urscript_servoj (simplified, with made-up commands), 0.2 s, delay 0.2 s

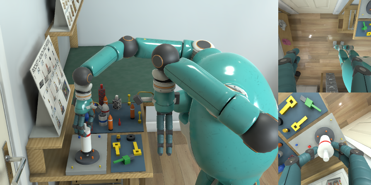R joints 108 28 -84 69 100 -82 -1, 536 16 152, 1 2 -100, 45 89 2, 31, tips 0 -23 144, 12 24 146, -12 25 146. L joints 129 117 -78 124 -56 113 -50, 259 391 368, 0 0 -100, 0 -100 0, 126, tips 0 75 145, 12 -74 147, -12 -74 147. Torso joints 462. Base. Camera 338 1277 941, -1 -90 -44, -100 1 0
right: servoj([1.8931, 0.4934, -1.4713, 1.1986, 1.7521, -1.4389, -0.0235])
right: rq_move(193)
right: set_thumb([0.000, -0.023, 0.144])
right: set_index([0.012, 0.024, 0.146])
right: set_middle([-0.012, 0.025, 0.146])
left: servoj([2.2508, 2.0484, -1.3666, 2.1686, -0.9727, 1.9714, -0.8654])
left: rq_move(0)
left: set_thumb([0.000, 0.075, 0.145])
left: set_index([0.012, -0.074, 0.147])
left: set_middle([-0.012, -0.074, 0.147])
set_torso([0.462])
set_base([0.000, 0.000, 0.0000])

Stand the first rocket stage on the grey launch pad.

right: servoj([1.8762, 0.4865, -1.4757, 1.1974, 1.7389, -1.4258, -0.0229])
right: rq_move(223)
right: set_thumb([0.000, -0.002, 0.136])
right: set_index([0.012, 0.007, 0.141])
right: set_middle([-0.012, 0.006, 0.140])
